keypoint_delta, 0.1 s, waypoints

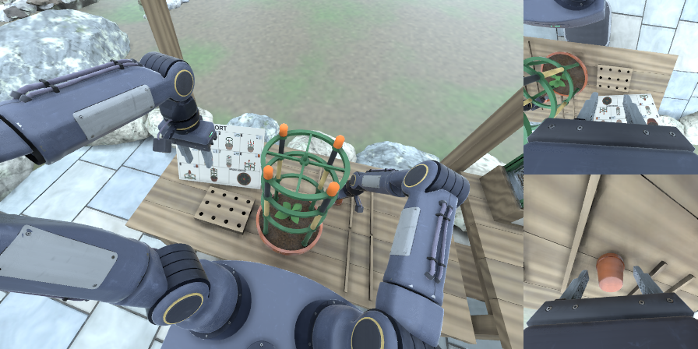R 357 863 486, -7 97 25, -97 -1 -24, 82. L -162 421 346, 0 100 0, -96 0 28, 46. Base. Camera 900, 0 81 58, 100 0 0

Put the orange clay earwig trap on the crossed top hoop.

R500512500500500500500500500 L500500500500500499500499498 B500500500
